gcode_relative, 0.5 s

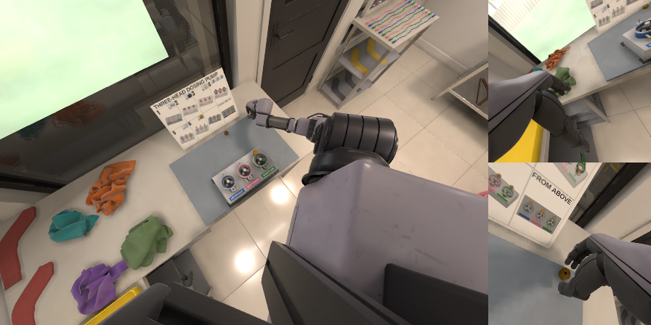R 333 -637 854, 0 0 -100, 71 -71 0, 36, tips 15 21 124, 23 72 125, 5 72 126, -11 40 66, -27 37 59. L 250 240 1022, 0 0 -100, -94 34 0, 96, tips 15 12 123, 26 -105 124, 5 -106 125, -16 -106 122, -40 -102 103. Base. Camera 177 -49 1732, 10 -30 -95, -94 -33 0

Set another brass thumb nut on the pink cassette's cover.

T1 G91 G1 X4.1 Y-9.5 Z-8.2 A0.3 B0.0 C0.2 S36.5
